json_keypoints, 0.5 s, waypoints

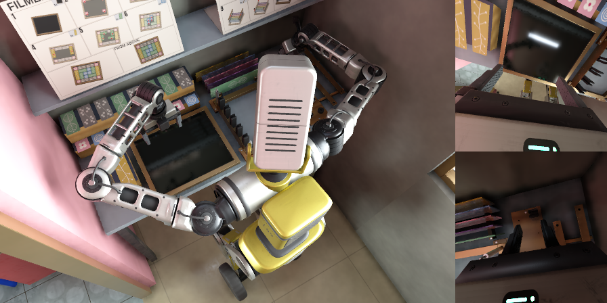R 535 -488 929, 50 -5 -86, -11 -99 -1, 38. L 403 167 1053, 0 0 -100, 0 -100 0, 110. Base. Camera -214 311 2049, 39 -25 -89, -56 -83 -1
{"right": {"points": [474.9, -482.0, 1032.7, 538.3, -458.9, 929.2, 532.1, -516.9, 928.9]}, "left": {"points": [403.3, 167.1, 1173.1, 403.4, 102.1, 1053.1, 403.2, 232.1, 1053.1]}, "base": [0.0, 0.0, 0.000]}

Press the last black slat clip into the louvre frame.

{"right": {"points": [482.8, -490.7, 1030.8, 547.9, -468.6, 928.2, 541.6, -526.6, 928.4]}, "left": {"points": [403.2, 167.1, 1173.2, 403.3, 102.1, 1053.2, 403.1, 232.1, 1053.2]}, "base": [0.0, -0.1, 0.000]}
